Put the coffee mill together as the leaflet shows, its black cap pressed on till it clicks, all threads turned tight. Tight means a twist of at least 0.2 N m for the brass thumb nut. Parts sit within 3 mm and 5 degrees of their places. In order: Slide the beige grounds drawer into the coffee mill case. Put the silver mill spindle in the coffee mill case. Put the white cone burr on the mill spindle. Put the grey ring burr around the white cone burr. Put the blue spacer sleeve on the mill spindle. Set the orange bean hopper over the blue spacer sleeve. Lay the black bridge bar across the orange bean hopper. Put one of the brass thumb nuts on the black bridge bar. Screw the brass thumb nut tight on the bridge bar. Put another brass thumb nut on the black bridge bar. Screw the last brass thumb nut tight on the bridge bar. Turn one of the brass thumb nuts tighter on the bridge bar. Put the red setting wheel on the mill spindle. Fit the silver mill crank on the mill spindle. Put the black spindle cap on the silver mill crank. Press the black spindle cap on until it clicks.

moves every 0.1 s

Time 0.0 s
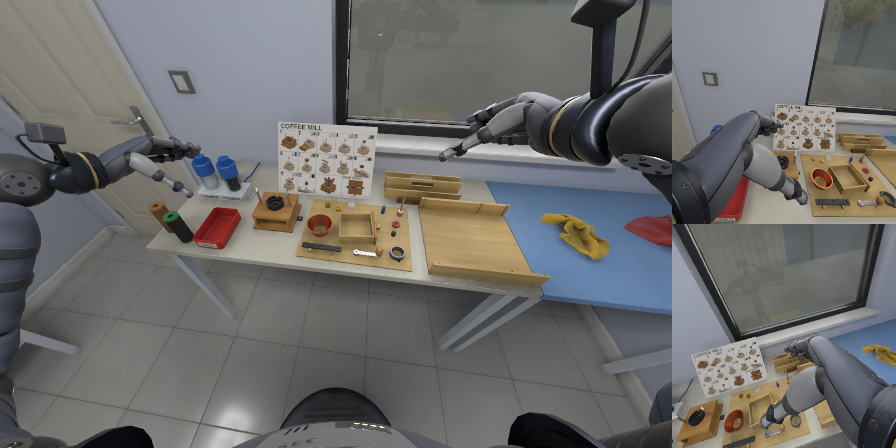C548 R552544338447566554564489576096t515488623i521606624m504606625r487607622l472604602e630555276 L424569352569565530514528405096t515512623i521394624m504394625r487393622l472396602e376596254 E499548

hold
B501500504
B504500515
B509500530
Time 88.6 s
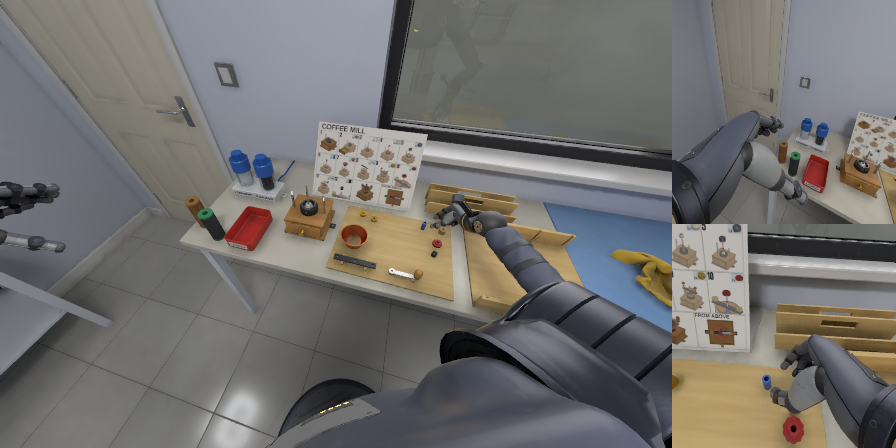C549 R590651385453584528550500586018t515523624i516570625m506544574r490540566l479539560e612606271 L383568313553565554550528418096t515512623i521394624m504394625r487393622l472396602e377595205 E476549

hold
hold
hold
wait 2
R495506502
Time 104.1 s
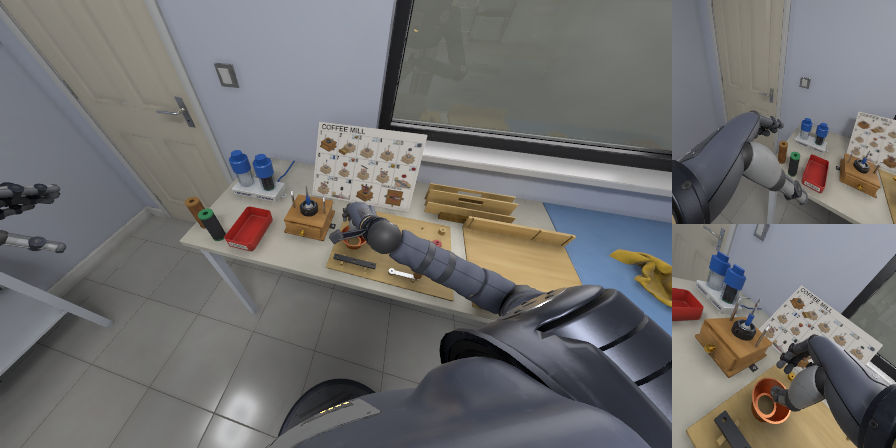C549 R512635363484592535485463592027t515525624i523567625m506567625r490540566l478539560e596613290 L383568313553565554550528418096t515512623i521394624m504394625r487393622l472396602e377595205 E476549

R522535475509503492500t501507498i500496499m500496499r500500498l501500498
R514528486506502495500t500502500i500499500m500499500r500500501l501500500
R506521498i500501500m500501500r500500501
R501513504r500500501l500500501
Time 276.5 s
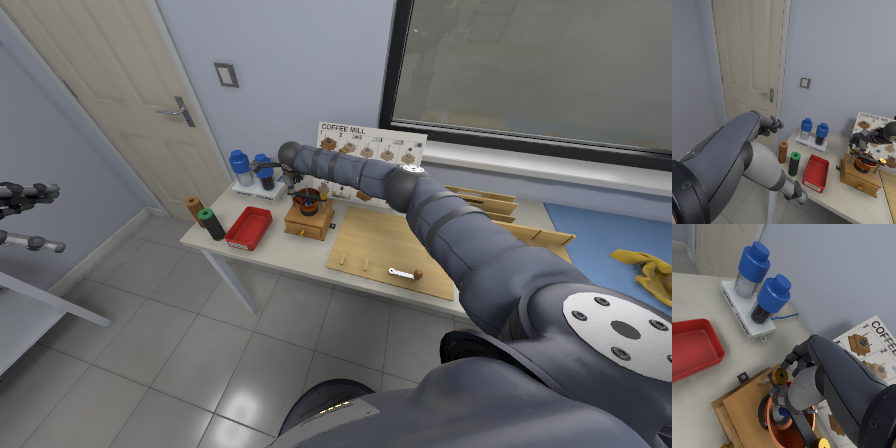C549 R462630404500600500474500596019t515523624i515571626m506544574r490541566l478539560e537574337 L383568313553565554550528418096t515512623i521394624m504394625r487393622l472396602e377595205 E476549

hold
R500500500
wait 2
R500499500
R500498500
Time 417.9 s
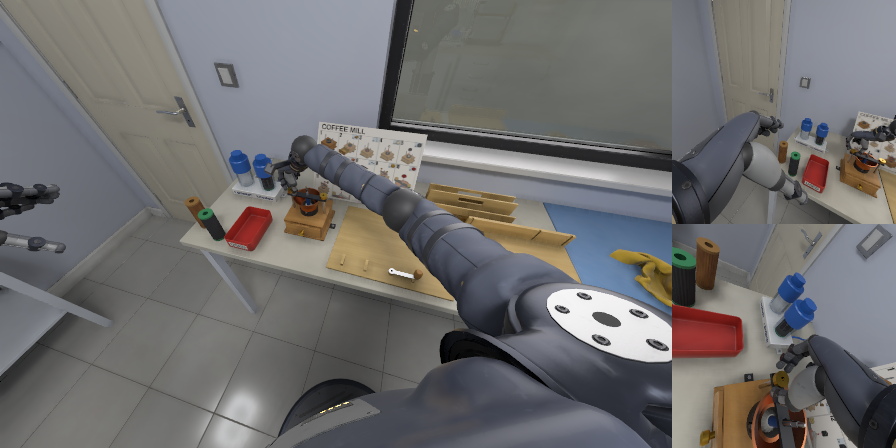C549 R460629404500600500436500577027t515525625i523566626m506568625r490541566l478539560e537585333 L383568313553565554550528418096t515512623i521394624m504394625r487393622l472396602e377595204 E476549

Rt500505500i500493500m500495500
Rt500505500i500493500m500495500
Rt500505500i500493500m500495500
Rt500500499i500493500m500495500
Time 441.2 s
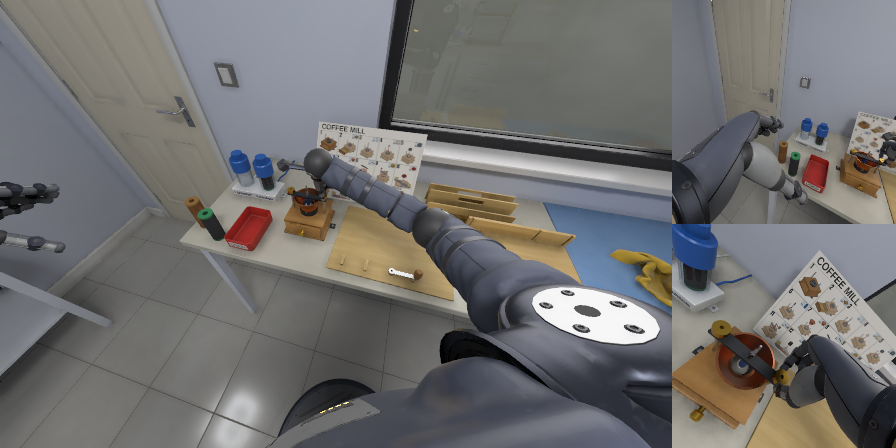C549 R490629395500600500514500599008t513532624i515564625m507545562r490543556l478541551e555595329 L383568313553565554550528418096t515512623i521394624m504394625r487393622l472396602e377595205 E476549

Rt505513496i501489497
Rt499500500i500499500
Rt499498500i500501500
R500500500t500497500i500502500
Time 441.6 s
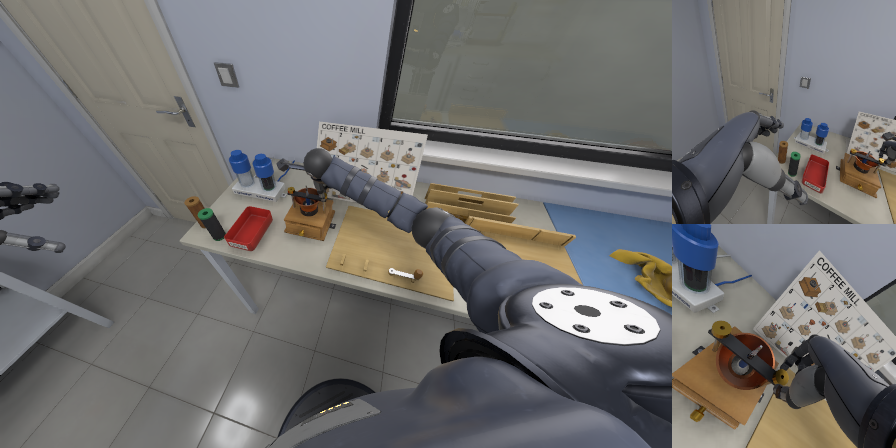C549 R490629395500600500514500599011t512529624i515566626m507545562r490543556l478541551e555595329 L383568313553565554550528418096t515512623i521394624m504394625r487393622l472396602e377595205 E476549

Rt500497500i500503500
Rt501491500i500507500m500499503r500499502l500499502
Rt501493500m500499506r500500504l500499504
Rt502495500i500503500r500499504l500499503
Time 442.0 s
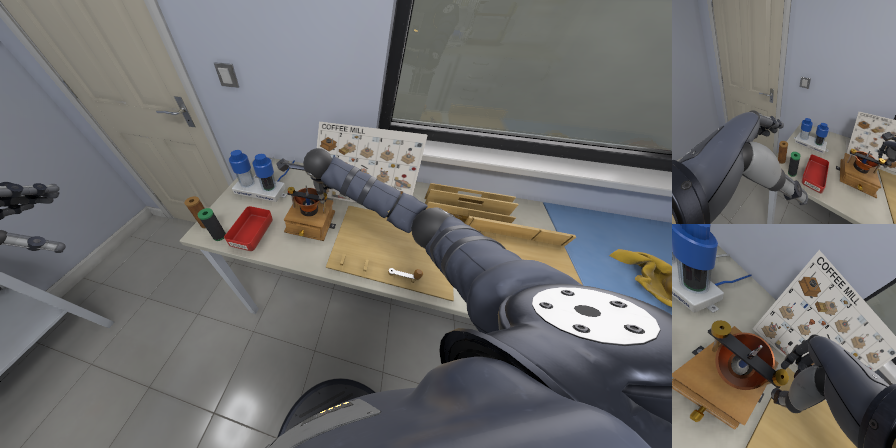C549 R490629396500600500515500599021t513522624i515573626m507544566r490542559l478540554e554595329 L383568313553565554550528418096t515512623i521394624m504394625r487393622l472396602e377595205 E476549

Rm499500506r500498506l501499505
Rm499500506r500498505
Rt501500500r500499504l501499504
Rm500499503r500500502l500500502
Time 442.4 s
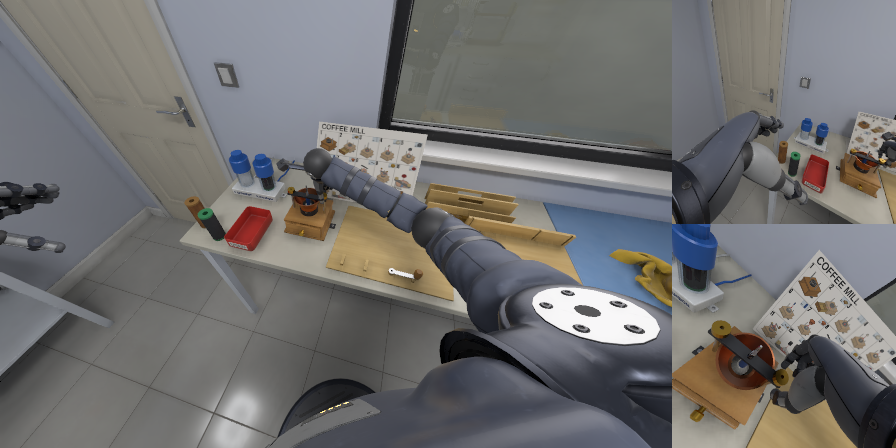C549 R490629396500600500515500599021t515521624i515573626m506544573r490541565l479539559e554595329 L383568313553565554550528418096t515512623i521394624m504394625r487393622l472396602e377595205 E476549

Rm500500502r500500502
Rl500500501
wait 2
R500500500500492500500
R500500500500484500500
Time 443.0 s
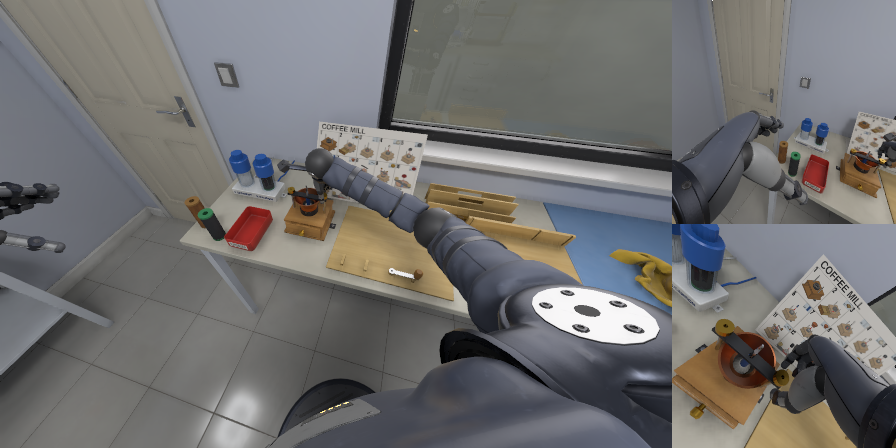C549 R490629396500600500506500600021t515521624i515573626m506544574r490540566l479539560e556595329 L383568313553565554550528418096t515512623i521394624m504394625r487393622l472396602e377595205 E476549

R502500500500482500500
R502499500500482500500
R501500499500482501500
R500500500500482501500
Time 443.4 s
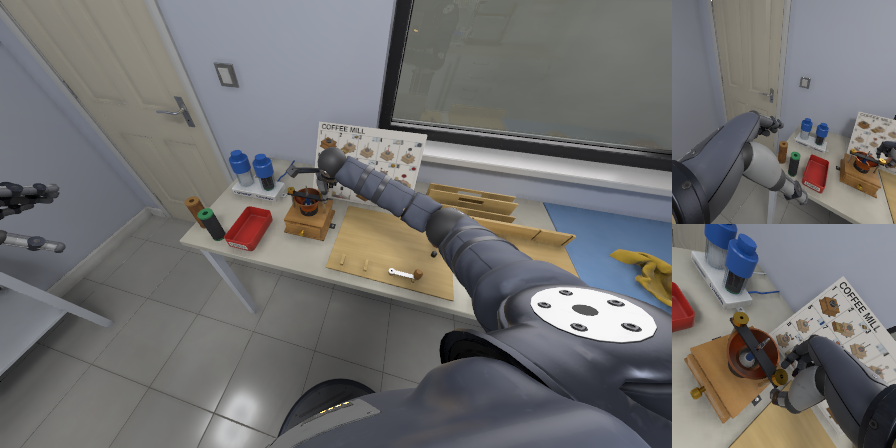C549 R490629395500600500479500598021t515521624i515573626m506544574r490540566l479539560e562594328 L383568313553565554550528418096t515512623i521394624m504394625r487393622l472396602e377595205 E476549

R500500500500481500500
R501499500500481500500
R501500500500482500500e512493501
R501500500500482501500
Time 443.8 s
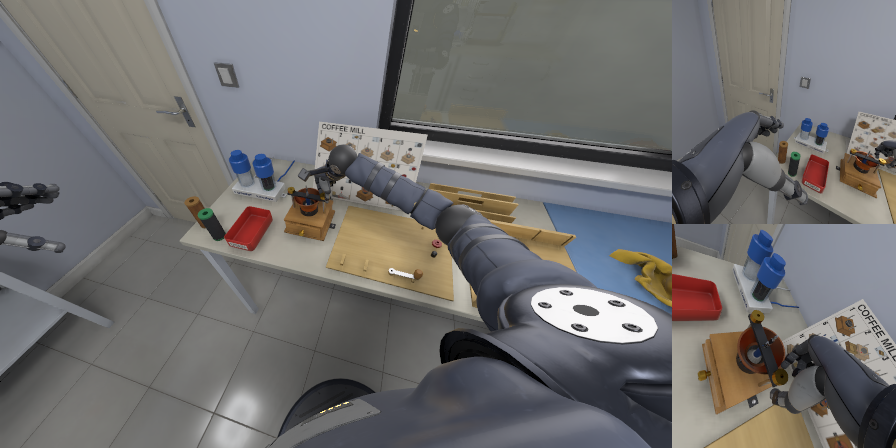C549 R490629395500600500452500588021t515521624i515573626m506544574r490540566l479539560e567593329 L383568313553565554550528418096t515512623i521394624m504394625r487393622l472396602e377595205 E476549

R500500500500482501500
R500500500500484500500
R500499500500490500500
R501499500500496500500
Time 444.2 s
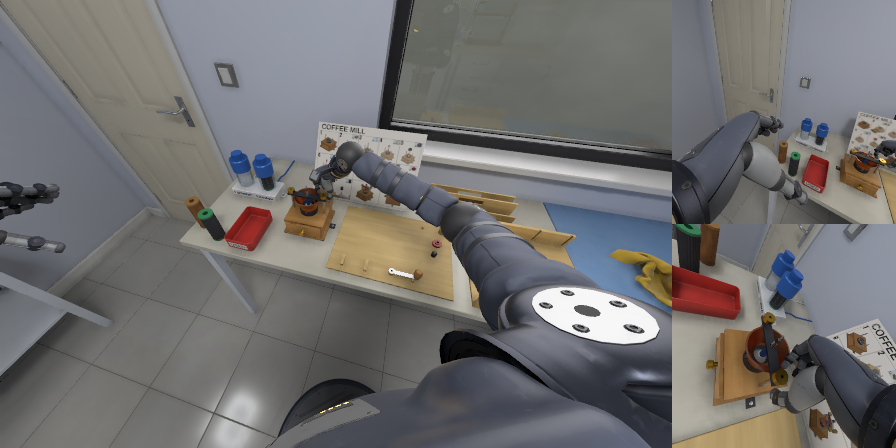C549 R490629395500600500436500577021t515521624i515573626m506544574r490540566l479539560e569591329 L383568313553565554550528418096t515512623i521394624m504394625r487393622l472396602e377595205 E476549

R501500500
hold
Rt500504500i500495500
Rt500505500i500494500
Rt500505500i500494500
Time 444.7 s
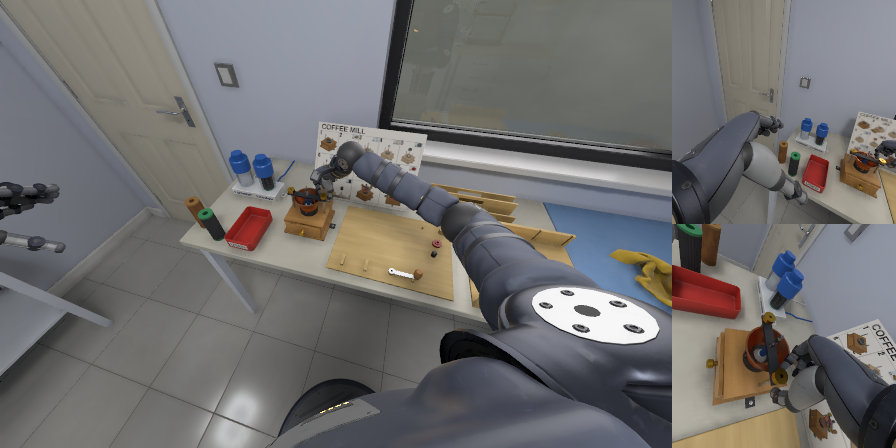C549 R490629396500600500436500577017t515524624i515569626m506544574r490540566l479539560e569591329 L383568313553565554550528418096t515512623i521394624m504394625r487393622l472396602e377595205 E476549

Rt500504500i500494500
Rt500504500i500494500
Rt500504500i500499500
Rt500504500
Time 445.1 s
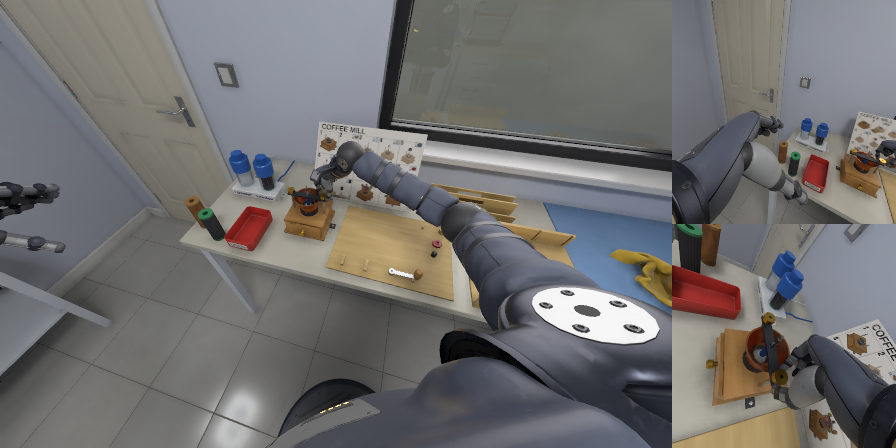C549 R490629396500600500436500577011t515529624i515566626m506544574r490540566l479539560e569591329 L383568313553565554550528418096t515512623i521394624m504394625r487393622l472396602e377595205 E476549

Rt500502500i500500499
Rt501507498i502487497m500500499r500500499l500500499
Rt501516495i503478493m500500497r500500497l501500497
Rt502522492i504471490
Rt502522492i504473490m500500497r500500497
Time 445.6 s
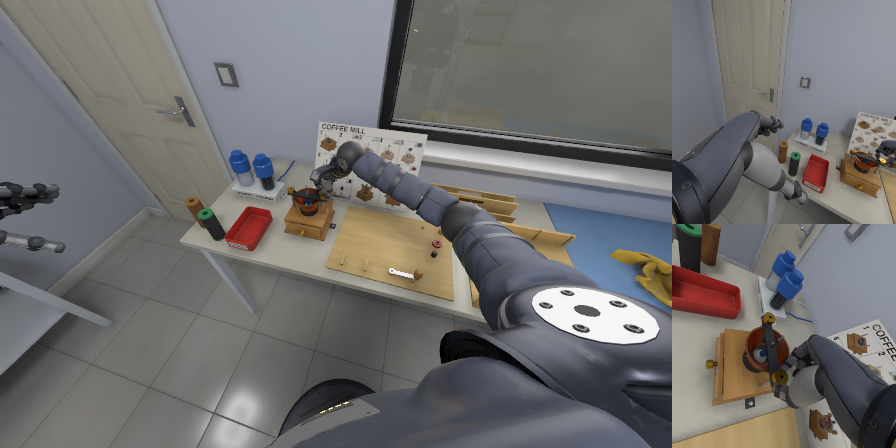C549 R490629396500600500436500577008t515531624i515564626m506544572r490540563l479539557e570591329 L383568313553565554550528418096t515512623i521394624m504394625r487393622l472396602e377595204 E476549

Rm500500497r500500497l501500497
Rm500500497
Rm500500497r500500497
Rm500500497r500500497l500500498
hold
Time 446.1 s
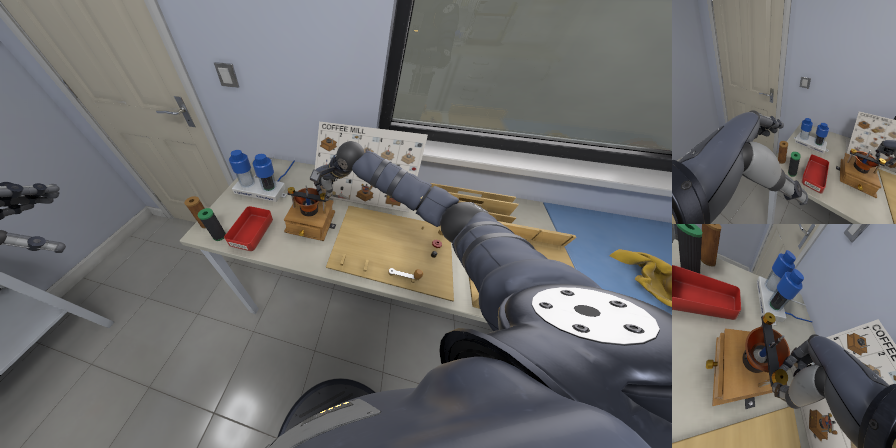C549 R490629396500600500436500577008t515531624i515564626m506544568r490540560l479539554e569591329 L383568313553565554550528418096t515512623i521394624m504394625r487393622l472396602e377595204 E476549

R501500499500502500500m500500497r500501497l500501498
R500500499500508500500
R500500499500514500500m500500497l500501499
R500500499500518500500
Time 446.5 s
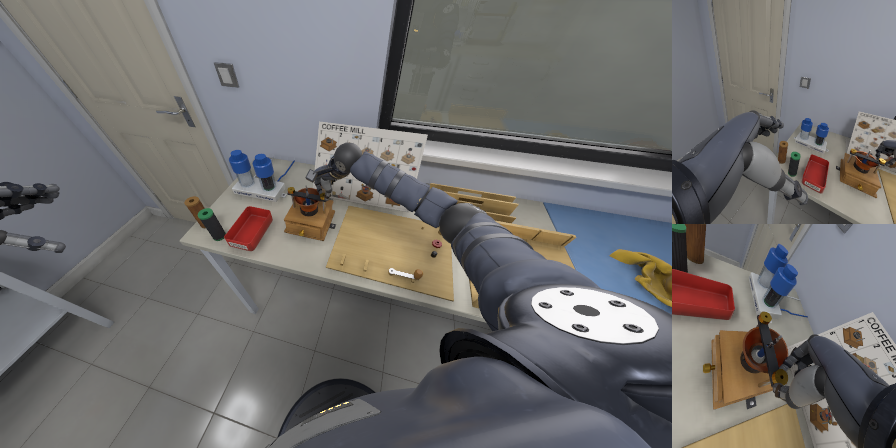C549 R490629396500600500445499584008t513531624i516564626m506544565r490541557l479540552e569592329 L383568313553565554550528418096t515512623i521394624m504394625r487393622l472396602e377595205 E476549

R500500500500519500500t505522492m500501498r499501499l500501499
R501500500500519500500
R501500499499518500500t508523491l500501499
R501500499499518499500t509523491i503475490r500502499
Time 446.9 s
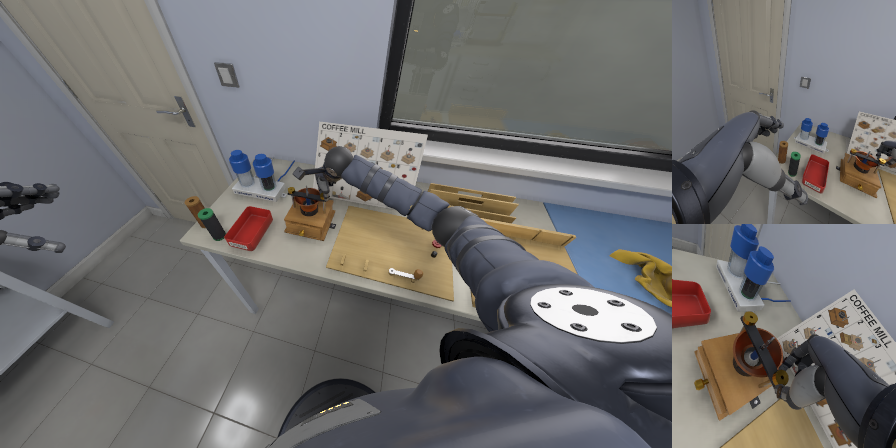C549 R490629396499600500470500595008t510531624i516563626m506545563r490542556l478541551e565594328 L383568313553565554550528418096t515512623i521394624m504394625r487393622l472396602e377595205 E476549

R501500499500519499500
R501499499500519499500t511523492
R501499499500519500500
R501500499500519500500
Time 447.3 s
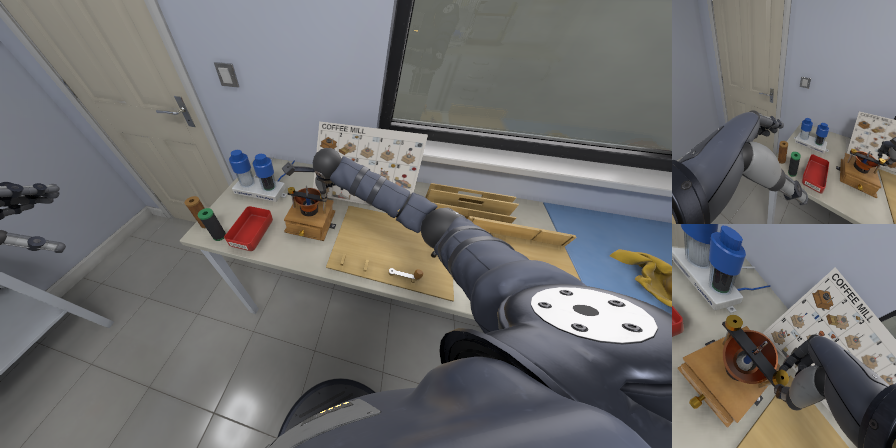C549 R490629396499600500498500600009t512530624i515563626m506545563r490543556l478542551e559595328 L383568313553565554550528418096t515512623i521394624m504394625r487393622l472396602e377595204 E476549

R501500499500518500500e486498503
R500499499499511499500
hold
R500500499500501500500
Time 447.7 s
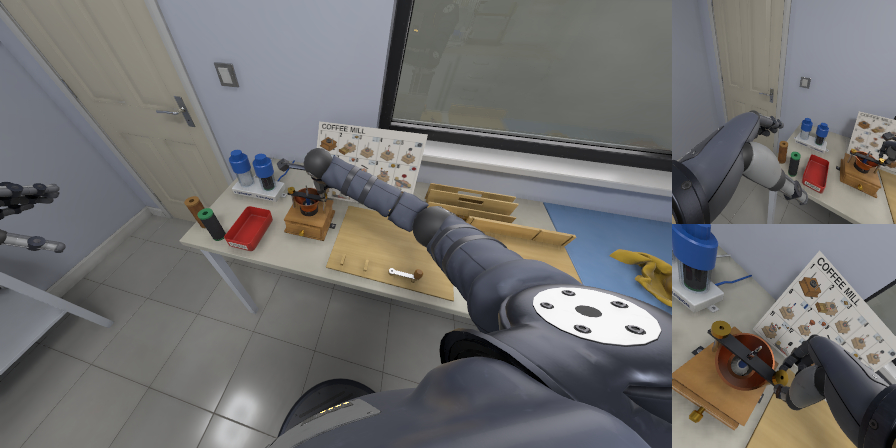C549 R490629396500600500514500599009t512530624i516563626m506545563r490543556l478542551e555594329 L383568313553565554550528418096t515512623i521394624m504394625r487393622l472396602e377595204 E476549

hold
Rt511524492i504476491
hold
hold
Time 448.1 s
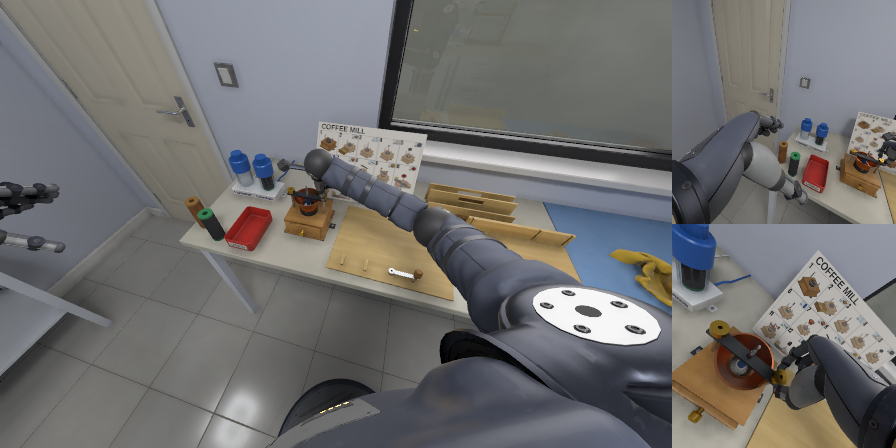C549 R490629396500600501515499599008t514530624i521563626m506545563r490543556l478542551e555595329 L383568313553565554550528418096t515512623i521394624m504394625r487393622l472396602e376595205 E476549

Rt509524491i499475490
hold
hold
R499500500500500500500t509524491i497475489
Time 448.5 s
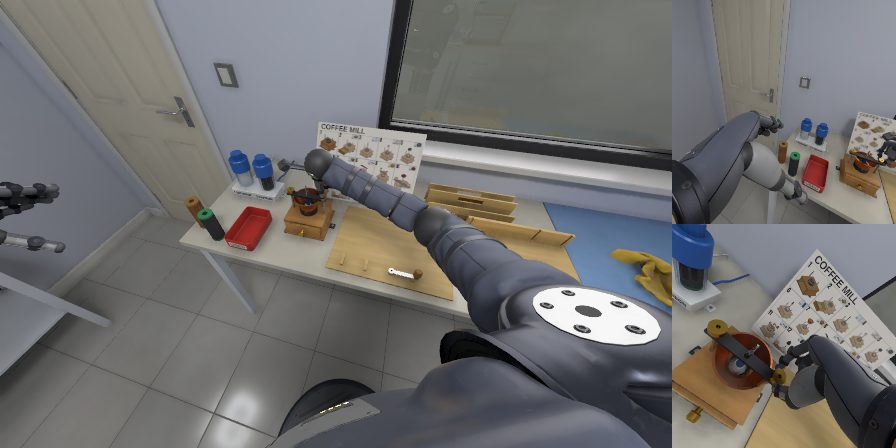C549 R490629396500600501515499599008t516530624i523562626m506545563r490543556l478542551e555595329 L383568313553565554550528418096t515512623i521394624m504394625r487393622l472396602e376595205 E476549

hold
hold
Rt509524491i503477491
R501500499
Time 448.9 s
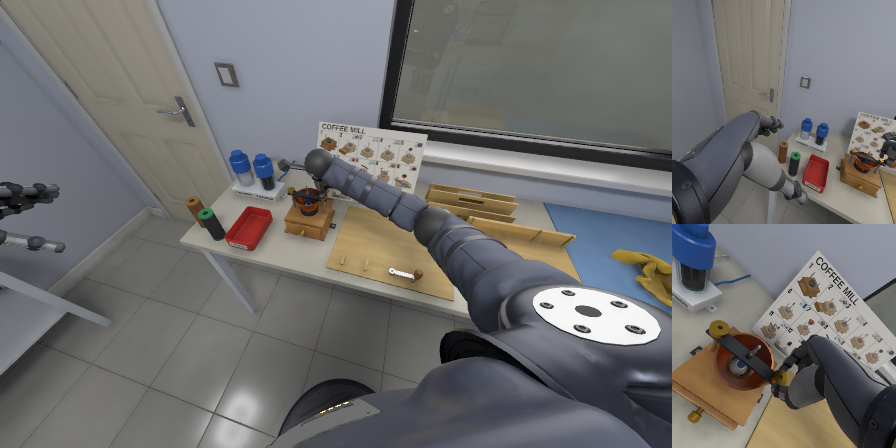C549 R490629396500600501515499599009t517530624i515563626m506545563r490543556l478542551e555594329 L383568313553565554550528418096t515512623i521394624m504394625r487393622l472396602e377595205 E476549

Rt507518495i502484495
Rt501505499i501495499 L500500500
Rt499499500i500501500
R501500500t499498500i500502500
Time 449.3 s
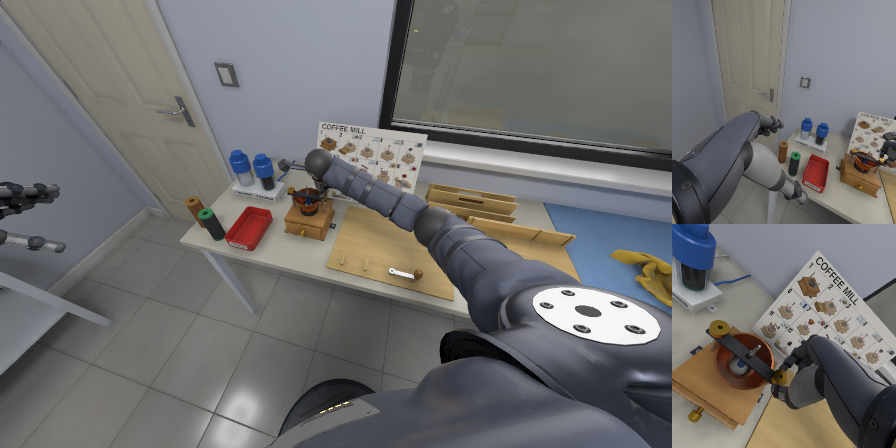C549 R490629396500600501515499599011t516529624i515565626m506545563r490543556l478542551e556595329 L383568313553565554550528418096t515512623i521394624m504394625r487393622l472396602e377595205 E476549

Rt500496500i500503500
Rt500496500i500504500m500500501
Rt500493500i500507500m500500502r500499502l500499501
Rm500498507r500498506l501498505
